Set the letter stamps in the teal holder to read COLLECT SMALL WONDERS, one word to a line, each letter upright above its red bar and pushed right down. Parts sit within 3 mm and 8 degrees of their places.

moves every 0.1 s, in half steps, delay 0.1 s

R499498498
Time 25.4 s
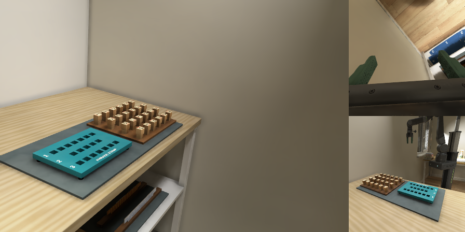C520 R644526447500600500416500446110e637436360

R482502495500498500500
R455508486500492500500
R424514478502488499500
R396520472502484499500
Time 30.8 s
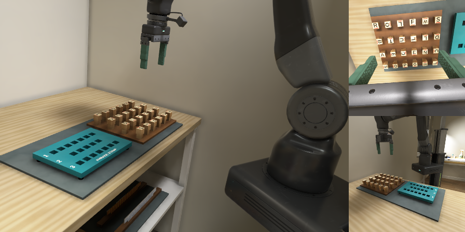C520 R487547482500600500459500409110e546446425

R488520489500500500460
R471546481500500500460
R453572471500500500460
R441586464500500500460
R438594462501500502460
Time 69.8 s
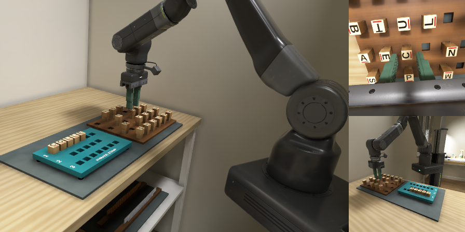C520 R472589494501600500459500409033e520470442

R502532499
R502530499
R503518501499500503467
hold
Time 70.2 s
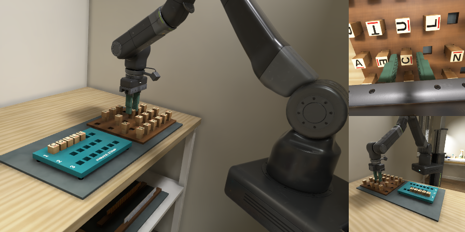C520 R472595494501600500459500409033e518473444

R503502498500500500500
hold
R502496499
R502478499
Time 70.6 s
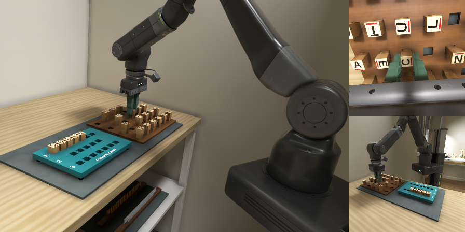C520 R472595494500600500459500409019e518473444

R502454499
R501436494500498500500
R498432489500492500500
R489444471500478500500
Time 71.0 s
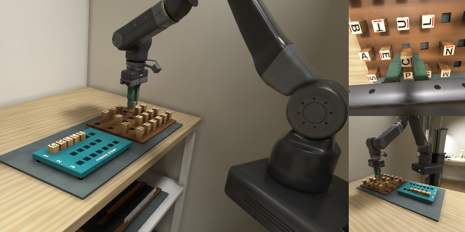C520 R472585494500600500461500408019e521469442

R479464449500460500500
R469482422500440500500
R462494403500426500500
R459498395500420500500
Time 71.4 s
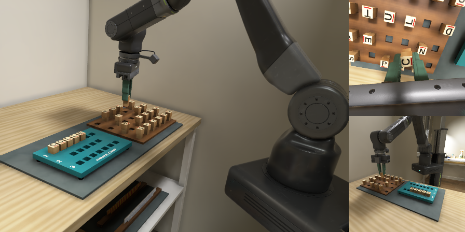C520 R466579481500600500495500400019e522464434

R459498395498420501500
R458498397498420501500
R458500397498418501500
R458504394500418500500
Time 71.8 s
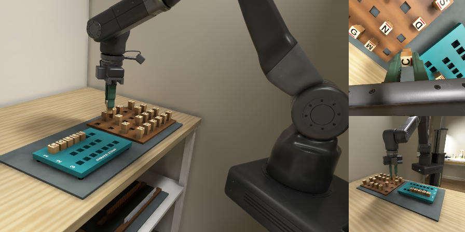C520 R457579458500600500553500415019e519462422

R460508397500422500500
R468516416498436501500
R478520443498454501500
R491514470498476501500
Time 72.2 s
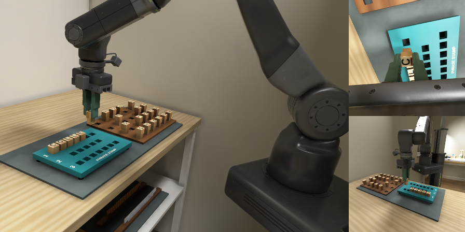C520 R448582438500600500588500453019e514463411

hold
R502498499
R503498501500500500500
R503500501
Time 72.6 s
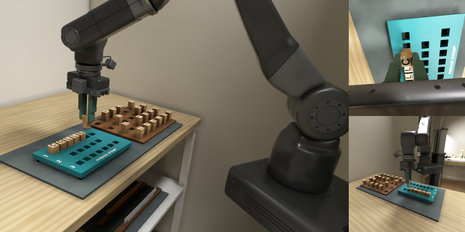C520 R447583436500600499591500459019e513464409

R502514499
R500528500
R500530500
R503524501501500502500
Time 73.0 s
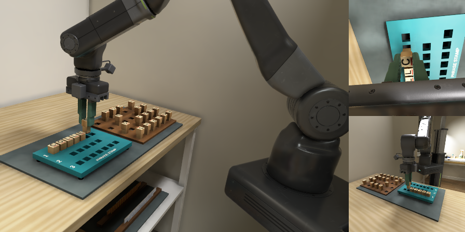C520 R447587436500600499591500459019e511466410

R504520500
R502520499
R502522499
R502530499
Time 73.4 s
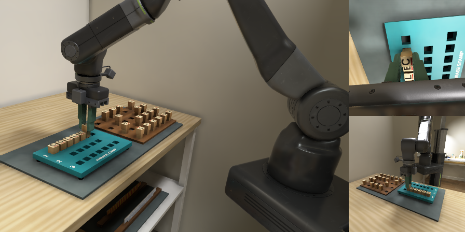C520 R447591436499600500591501459019e509468410

R502532499
R502532499
R502528499
R502520499
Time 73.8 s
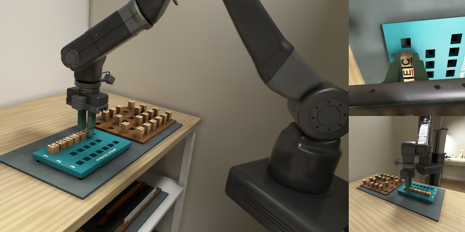C520 R447595436500600500591500459019e507470410

R502516499
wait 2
R502508499500500500510
R502500499500500500514
R502498499
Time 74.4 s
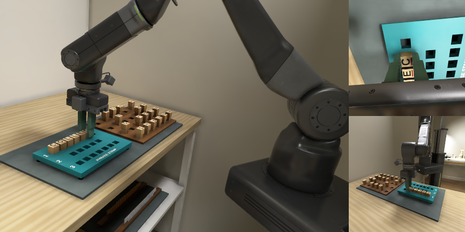C520 R447595436499600500591501459019e507470410

hold
hold
R503494501
R503476501
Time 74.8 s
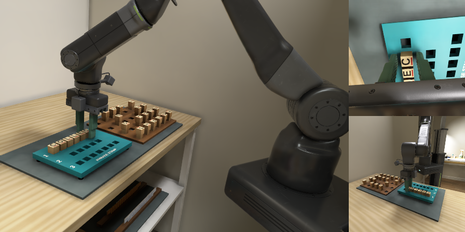C520 R447595436500600500591500459033e507470410

R503456501
R505454504
R509462511
R524474530
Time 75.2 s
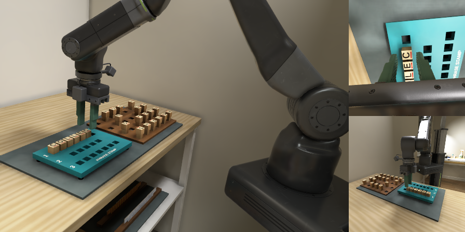C520 R448588437499600500591501459033e510467410

R539482553
R557492582
R570498602
R577498610
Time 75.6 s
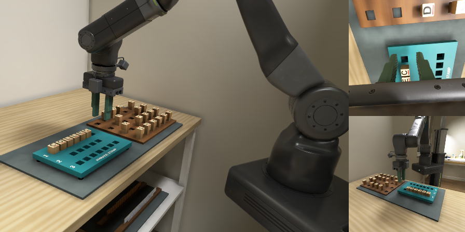C520 R457585451499600500591501459033e515463416

R578498611
R578498611
R577500610
R577504610
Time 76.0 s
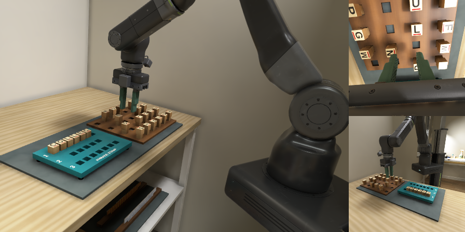C520 R473585475499600500591501459033e522461429

R575510606
R561518589
R544522562
R525514532
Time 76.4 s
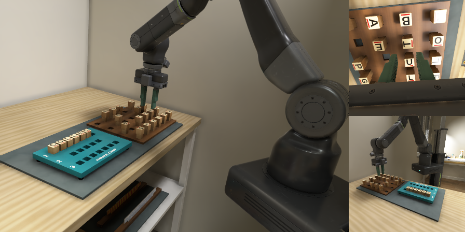C520 R487588496499600500591501459033e528463442

hold
hold
hold
hold
